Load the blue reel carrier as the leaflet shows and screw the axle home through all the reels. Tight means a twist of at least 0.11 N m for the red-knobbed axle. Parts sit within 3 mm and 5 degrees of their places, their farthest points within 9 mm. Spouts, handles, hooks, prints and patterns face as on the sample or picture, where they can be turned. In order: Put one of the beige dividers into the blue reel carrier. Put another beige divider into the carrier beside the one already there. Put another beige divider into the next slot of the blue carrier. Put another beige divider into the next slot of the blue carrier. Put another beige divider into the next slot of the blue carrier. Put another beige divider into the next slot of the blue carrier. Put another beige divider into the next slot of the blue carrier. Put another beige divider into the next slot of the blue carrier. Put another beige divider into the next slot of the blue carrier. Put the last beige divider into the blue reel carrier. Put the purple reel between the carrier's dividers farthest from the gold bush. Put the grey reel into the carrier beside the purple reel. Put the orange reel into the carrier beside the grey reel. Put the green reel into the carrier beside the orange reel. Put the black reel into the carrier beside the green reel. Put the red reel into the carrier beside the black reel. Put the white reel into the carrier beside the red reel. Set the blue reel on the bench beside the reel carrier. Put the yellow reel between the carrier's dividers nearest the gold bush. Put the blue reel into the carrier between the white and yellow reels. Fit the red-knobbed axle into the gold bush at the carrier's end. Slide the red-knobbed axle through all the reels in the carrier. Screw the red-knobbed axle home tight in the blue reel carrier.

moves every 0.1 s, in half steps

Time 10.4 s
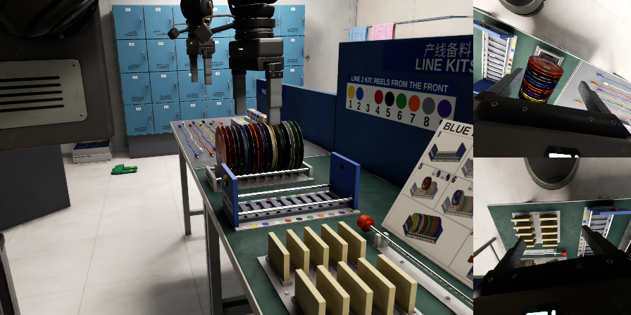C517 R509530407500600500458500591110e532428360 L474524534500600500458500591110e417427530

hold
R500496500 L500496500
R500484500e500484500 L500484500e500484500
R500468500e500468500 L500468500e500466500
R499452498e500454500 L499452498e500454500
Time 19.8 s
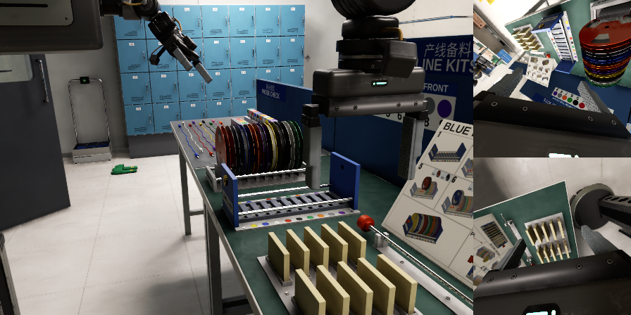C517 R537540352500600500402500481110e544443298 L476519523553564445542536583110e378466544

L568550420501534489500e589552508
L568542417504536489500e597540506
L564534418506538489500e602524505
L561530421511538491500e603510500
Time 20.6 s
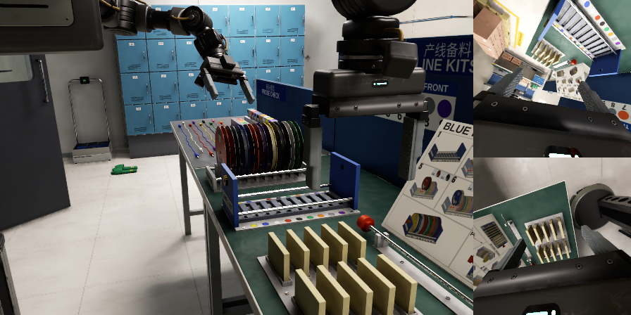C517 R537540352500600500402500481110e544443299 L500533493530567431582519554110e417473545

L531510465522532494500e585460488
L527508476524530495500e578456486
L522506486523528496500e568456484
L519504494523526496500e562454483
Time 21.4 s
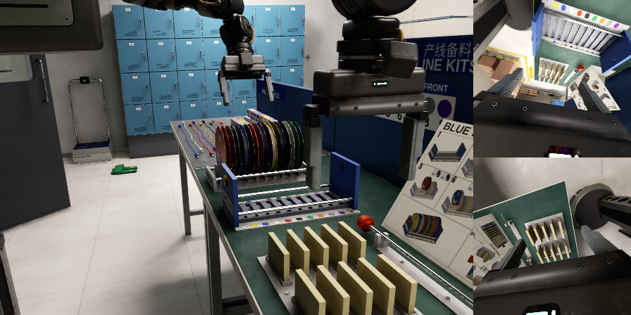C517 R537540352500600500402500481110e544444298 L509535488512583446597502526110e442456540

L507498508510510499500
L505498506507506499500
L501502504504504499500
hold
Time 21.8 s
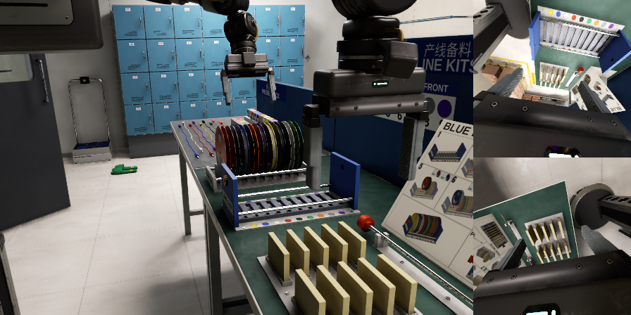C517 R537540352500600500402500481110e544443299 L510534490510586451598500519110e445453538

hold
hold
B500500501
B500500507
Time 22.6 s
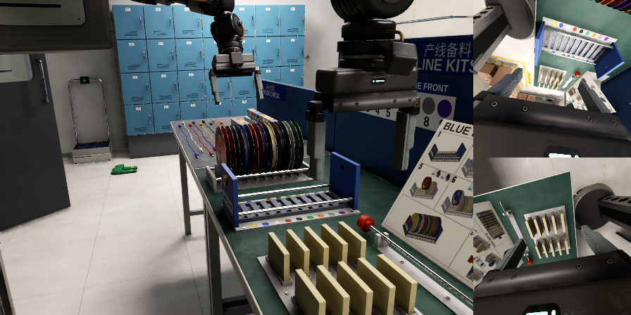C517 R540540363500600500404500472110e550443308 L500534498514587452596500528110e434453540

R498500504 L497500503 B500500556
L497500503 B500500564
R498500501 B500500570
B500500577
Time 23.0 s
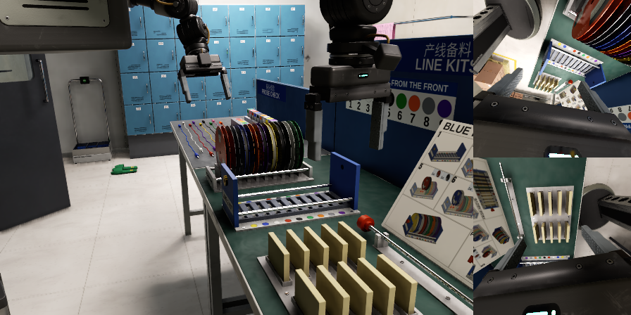C517 R542540388500600500411500454110e562443334 L478534513523587455589500546110e406453541

R498498501 B500500580
L497500500500498500500 B500500582
B500500584
B500500583
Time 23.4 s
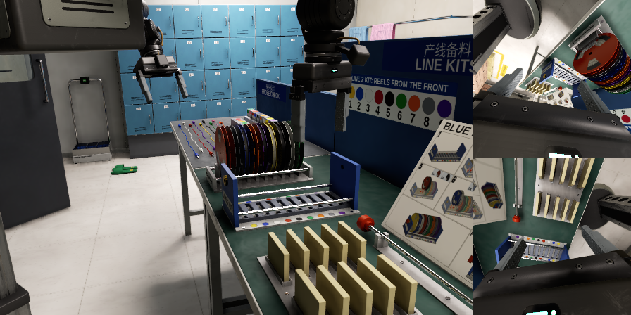C517 R538540419500600500424500435110e570443371 L446534524533587462575500566110e370453535

B500500581
B500500578
B500500574
B500500568
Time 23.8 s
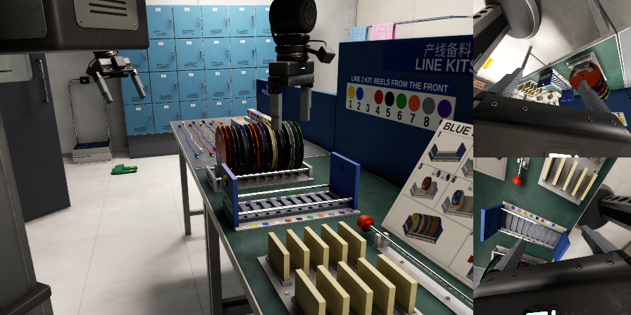C517 R528540445500600500441500419110e570443407 L415534528541587471559500581110e337453521

B500500560
B500500552
L503498500 B500500543
R503500497 B500500533
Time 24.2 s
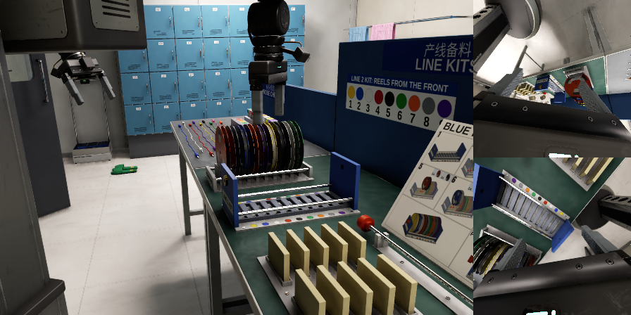C517 R518540461500600500453500412110e565443431 L394534527545586477546500589110e317453508

L504498499 B500500522
R503500497 L504500499500502500500 B500500511
B504500503
B514500500
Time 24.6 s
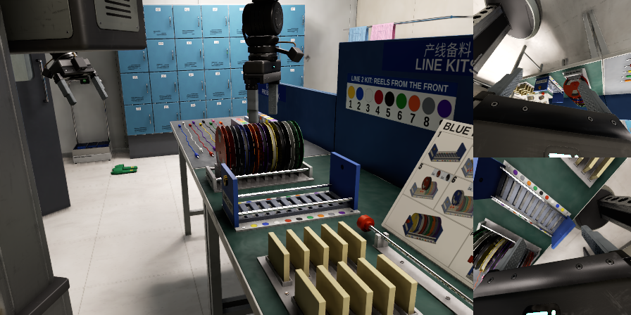C517 R516540464500600500456500410110e563443437 L391534526545586478544500590110e313453504

B527500499
L502504509 B540500499
B551500499
L502506511498500501500 B559500499
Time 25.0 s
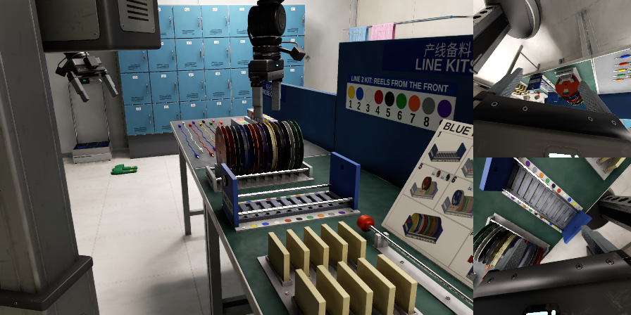C517 R520540478500600500456500410110e567443452 L394534540545587478544499590110e316453519

B562500499
B563500499
B559500499
B553500499
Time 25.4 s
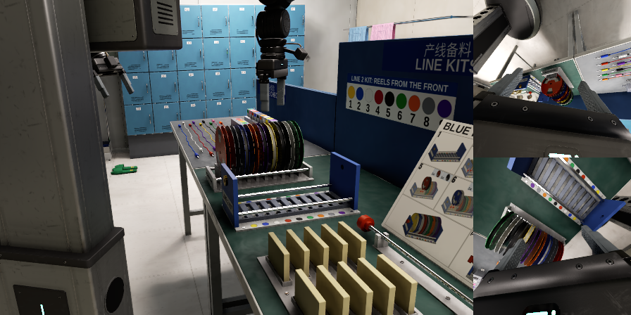C517 R526540507500600500455500411110e572443477 L401534569545587478545500589110e323453545

B544500499
B533500499
R499498493 B519500499
B506500498
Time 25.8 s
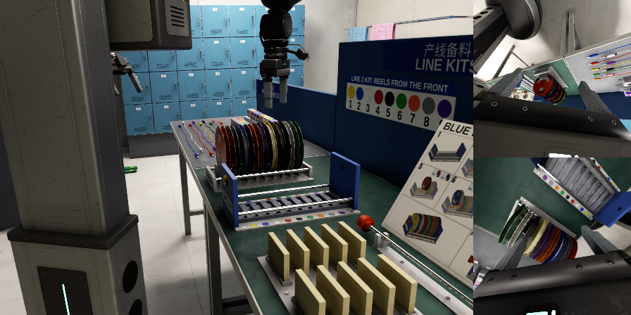C517 R529541519500600499455499411110e576443490 L404535582544587477545501589110e326453559

B500500491
B499500481
L502498496 B499500468
B500500458
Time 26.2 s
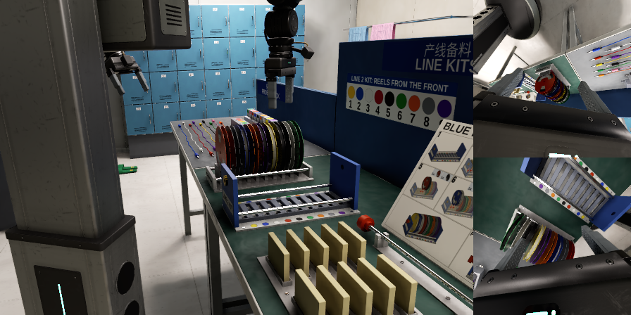C517 R533540510500600500449500414110e578443482 L412534581543587475551500586110e332453564

R505504503 L507502505 B500500448
B500500439
B500500432
L500496494 B500500427
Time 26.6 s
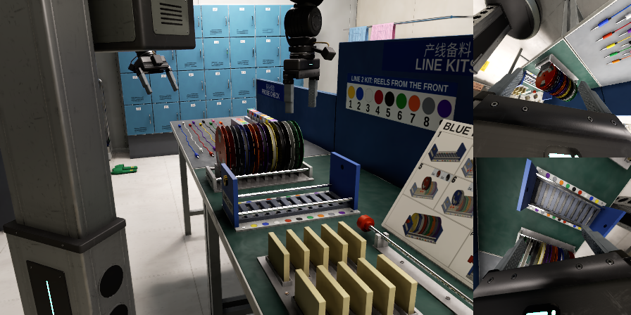C517 R544540489500600500435500424110e583444456 L439534582538587467565500576110e354453578

R500498497 B500500423
B500500419
R500500500500502500500 B500500416
B500500417
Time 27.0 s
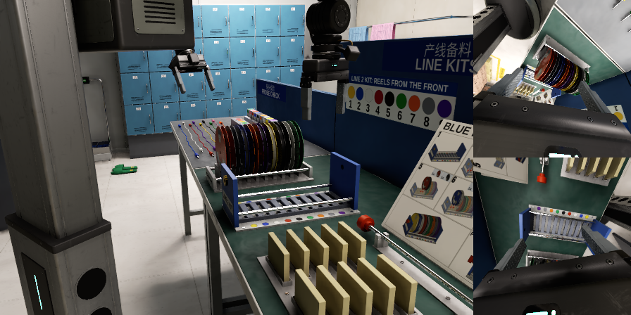C517 R552540460500600500418500442110e582443419 L471534575529587459581500558110e388453591

B500500419
B500500423
B500500429
B500500434
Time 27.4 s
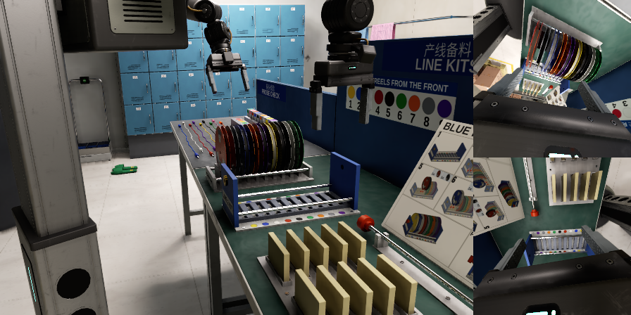C517 R554540435500600501409500459110e573444385 L496534563520587455591500541110e422453595

R500500503 B500500442
B500500451
B500500461
R498498501 B500500472
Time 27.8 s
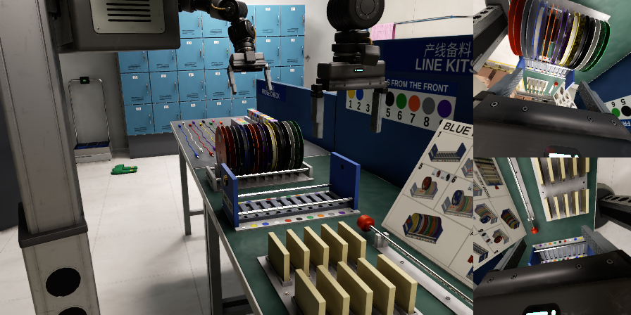C517 R551540415500600501403500474110e563444364 L515534550513587452596500526110e445453594

R498498504 L497500503 B500500483
R500498506499498498500 L495500504
hold
hold
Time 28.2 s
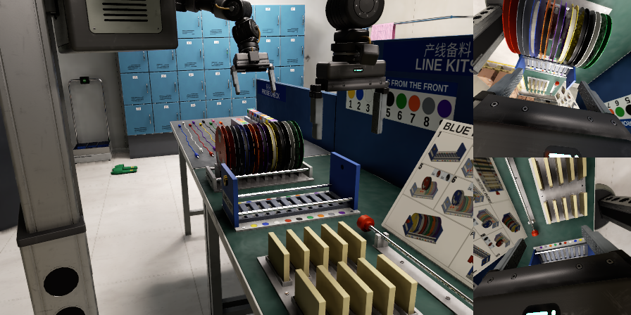C517 R551540413500600500403500475110e561443360 L516534549512587452597500525110e449453594

hold
hold
R509530498500500500460
R517562501500500500460
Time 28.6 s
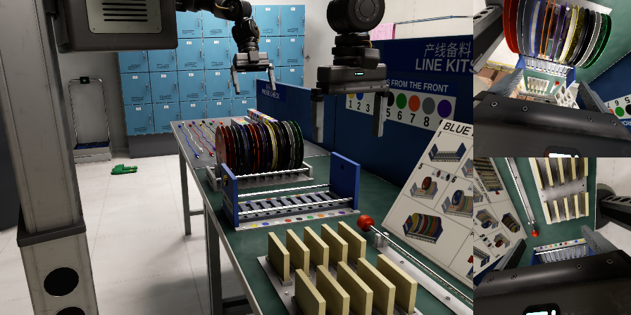C517 R552544413500600500403500475109e561444361 L516534549512587452597500525110e449453594

R521588503500500500460
R521596506501500502460
R517602504500500500460e507564520
R511604501502500499460e504562523
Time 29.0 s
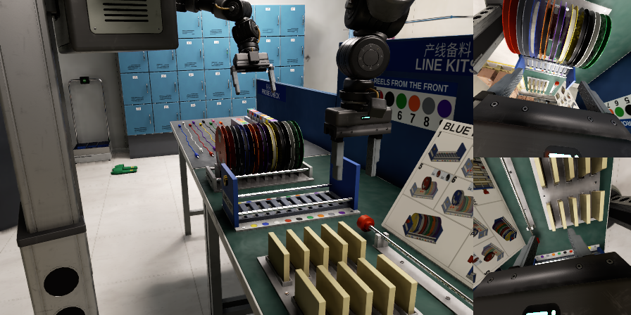C517 R555563414500600500403500475052e563457364 L516534549512587452597500525110e449453594

R506602500502500499465
R503600500
R500588500e491572508
R500570500e489564502
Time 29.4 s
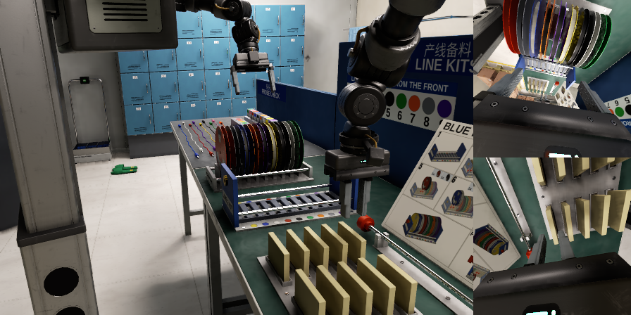C517 R556582414500600500403500476024e562471368 L516534549512587452597500525110e449453594

R500538500
R499514498
hold
R497500500
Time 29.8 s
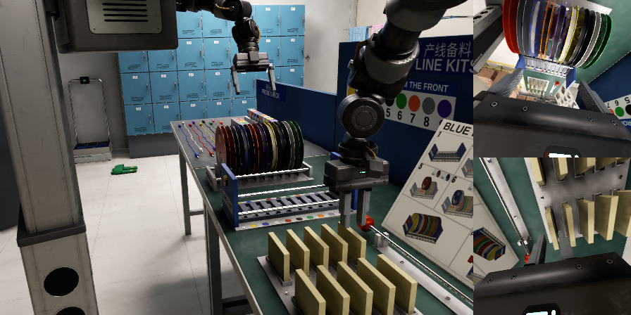C517 R556586414500600500403500476024e561475368 L516534549512587452597500525110e449453594

hold
R498510501
R500530500
R500540500
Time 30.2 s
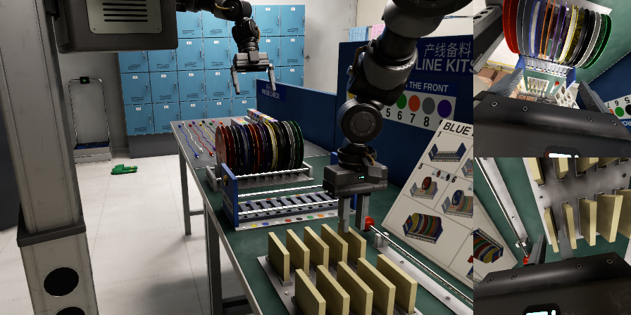C517 R556590414500600500403500476024e561477368 L516534549512587452597500525110e449453594

R500538500
R498524501
R497512500
R500502500
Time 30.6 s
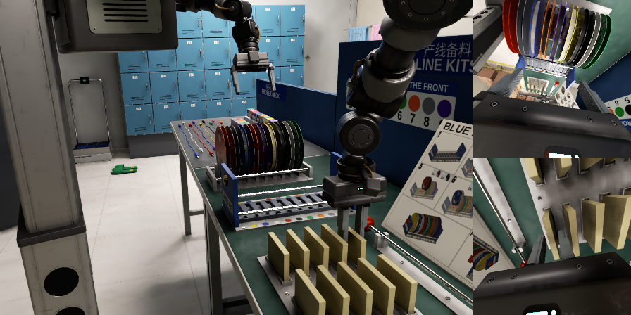C517 R556594414500600500403500476024e560481370 L516534549512587452597500525110e449453594

hold
R500500500500500500475
hold
hold
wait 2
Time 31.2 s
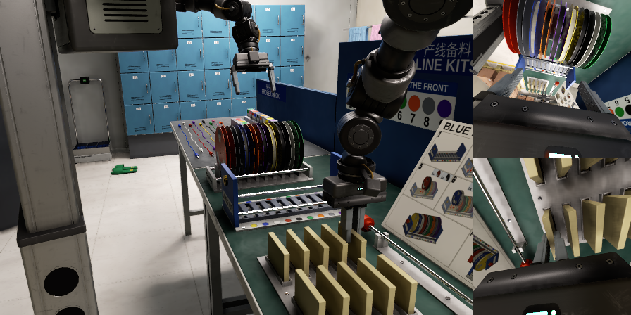C517 R556594414500600500403500476010e560481370 L516534549512587452597500525110e449453594

hold
R500484500
R500458500
R503436516
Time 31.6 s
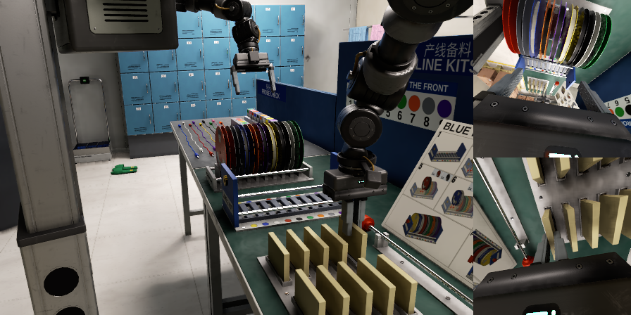C517 R556589414500600501403500476010e561479369 L516534549512587452597500525110e449453594

R505428543e518454527
R510438576
R515458600
R516476613
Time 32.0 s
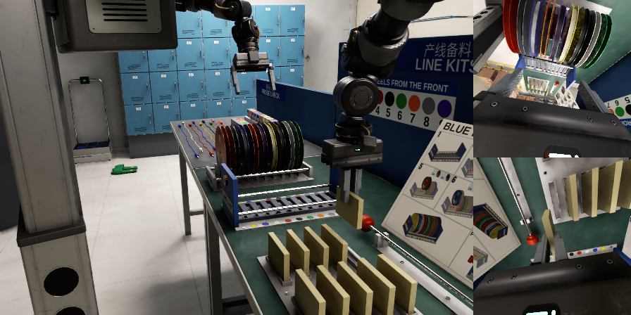C517 R558578430500600500403500476010e564472378 L516534549512587452597500525110e449453594

R517480618
R516482616e505492610
R517482615
R517480615
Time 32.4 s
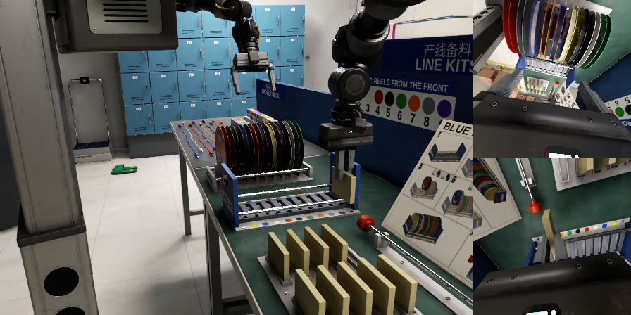C517 R561575453500600500403500476010e565471400 L516534549512587452597500525110e449453594

R517480618
R517482618
R517484618
R515502606
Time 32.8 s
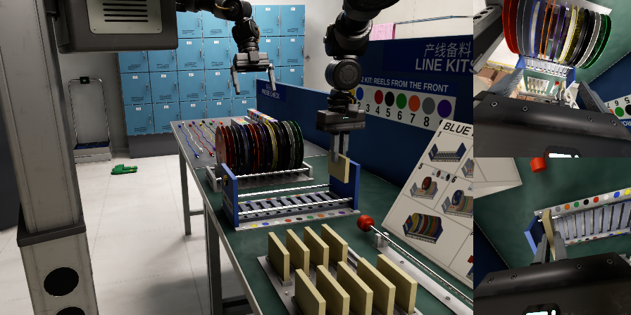C517 R564572474499600500403499476010e561471422 L516534549512587452597500525110e449453594

R512530587
R507556554
R505564527
R502558506
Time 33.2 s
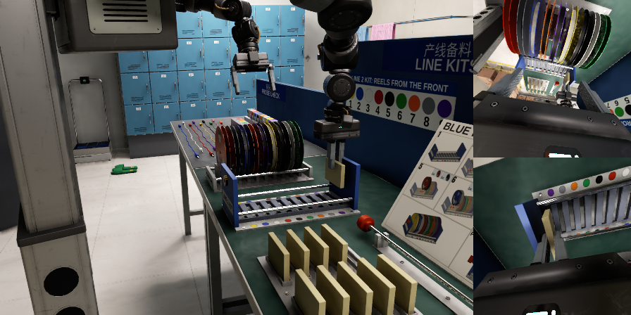C517 R566582487499600500403499476010e552478437 L516534549512587452597500525110e449453594

R503542497
R502524496
R499510498
hold
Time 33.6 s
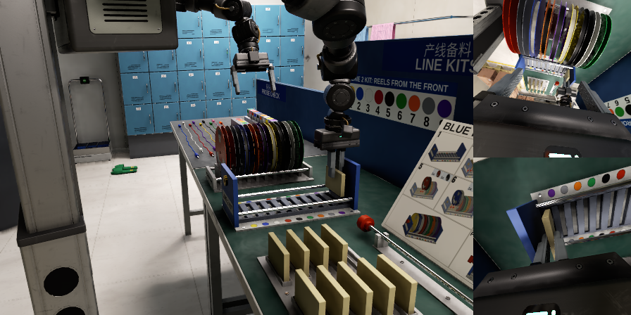C517 R566586487500600500403500476010e550483438 L516534549512587452597500525110e449453594

hold
hold
R500518500
R500536500
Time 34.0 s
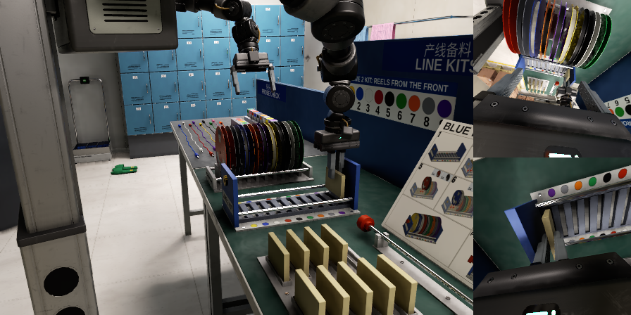C517 R566587487500600500403500476010e550483439 L516534549512587452597500525110e449453594

R497544500
R500532500500500497500
R500518500
hold
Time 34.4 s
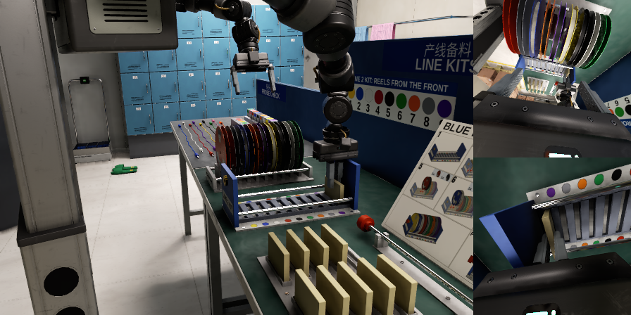C517 R566594487501600500403501475010e546489441 L516534549512587452597500525110e449453594

hold
hold
hold
R500500500500500500512
hold
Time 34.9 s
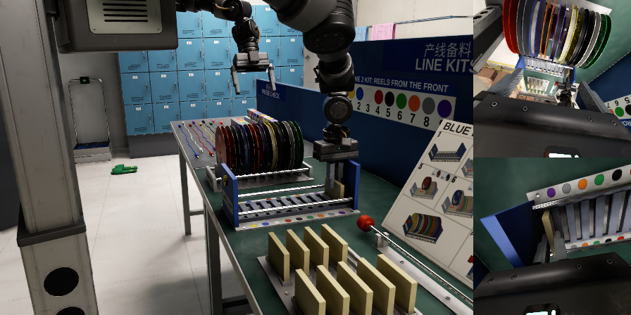C517 R566594487501600500403501475010e546489441 L516534549512587452597500525110e449453594

hold
hold
hold
hold
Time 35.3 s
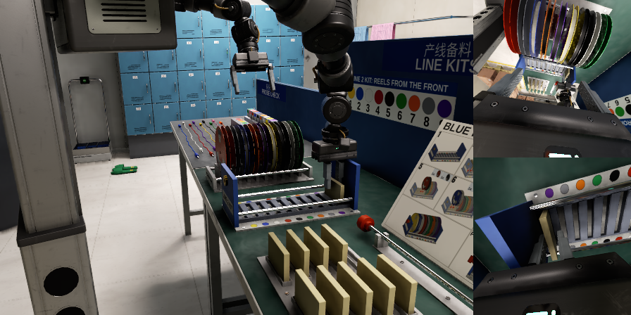C517 R565594487500600500403500475021e546489441 L516534549512587452597500525110e449453594

R510490484e518482484
R516474454
R520462422
R520462401
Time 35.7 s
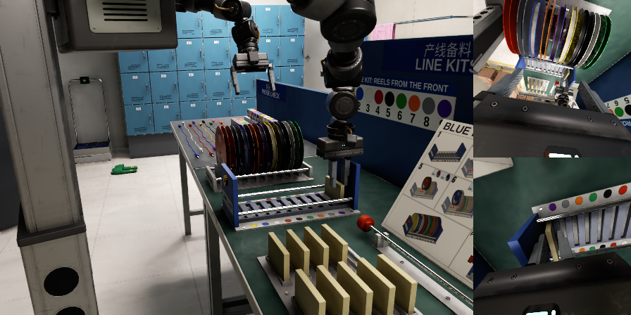C517 R567589477501600500403501475022e553484432 L516534550512587451597500525110e449453594

R514466388
R504476385
R497486386498500501503e532474393
R493492387
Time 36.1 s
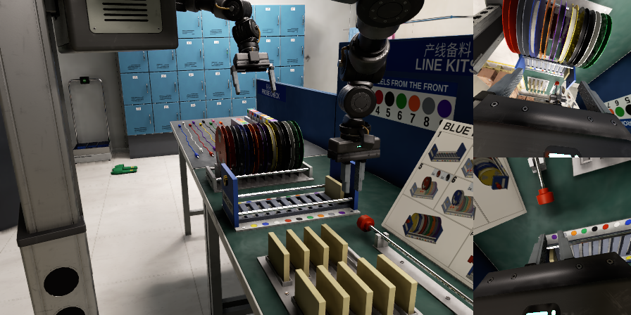C517 R568585454501600500403501475022e562478409 L516534549512587452597500525110e449453594

R493496387
R490498387
R490500384
R492500383e496484395
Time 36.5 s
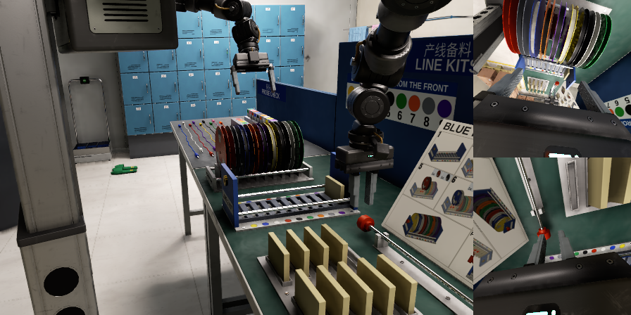C517 R567584435501600500403501475025e564475388 L516534549512587452597500525110e449453594

R490500384e490484397
R491498389e485484400
R490498387e479484399
R493496387
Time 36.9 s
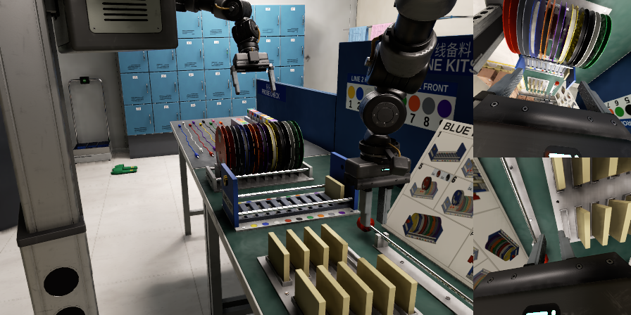C517 R565584409501600500403501475025e562472367 L516534549512587452597500525110e449453594

R491498386e464492397
R493500387e454500395
R494506395e454498407
R498510409e462496432
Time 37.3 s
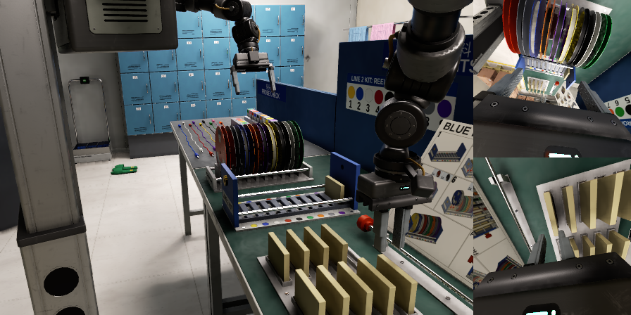C517 R564585387500600500403500475025e554471347 L516534549512587452597500525110e449453594

R499510438e476496460
R501506473
R500502494
hold
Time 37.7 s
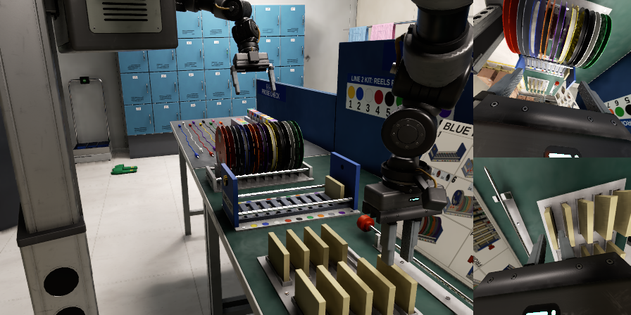C517 R564586381500600500403500475025e550470342 L516534549512587452597500525110e449453594

hold
R500520500
R500538500
R500544500
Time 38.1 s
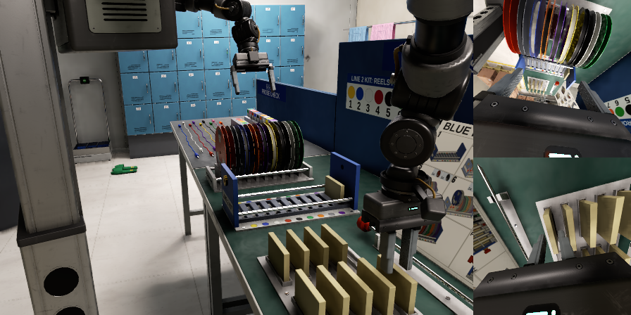C517 R564591381500600500403500475025e551473343 L516534549512587452597500525110e449453594

R503532503
R501518502
hold
hold
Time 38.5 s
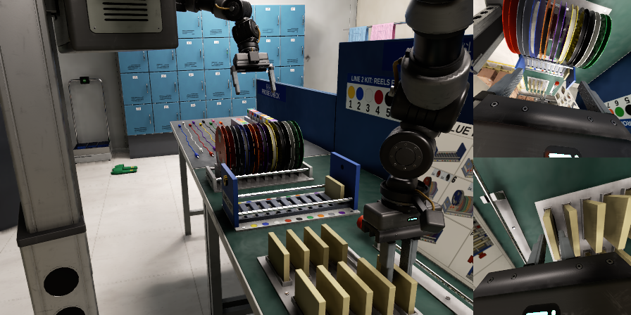C517 R564594382500600500403500475025e551476345 L516534549512587452597500525110e449453594

R499500498500500500475
hold
R500500500
hold
